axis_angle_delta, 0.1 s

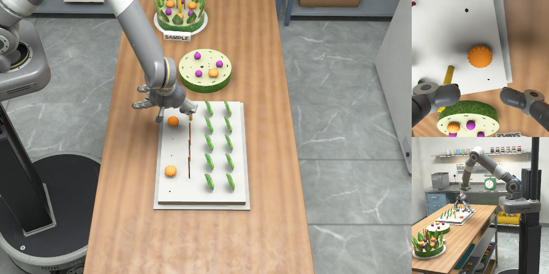R 503 -263 103, 21 28 -94, -76 65 3, 46, tips 0 -36 158, 30 123 159, 0 34 160, -30 125 157. Base. Camera 182 -1234 1293, 25 55 -80, 92 -40 1

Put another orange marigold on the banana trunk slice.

position: -0.4 -0.3 -1.9; rotation: -0.20 -0.02 -0.98 2.4; gripper: 4.6; thumb: 0.0 0.0 0.0; index: 0.0 0.3 -0.2; middle: 0.0 0.0 0.0; ring: 0.0 -0.1 0.0
base: 0.0 0.0 0.0
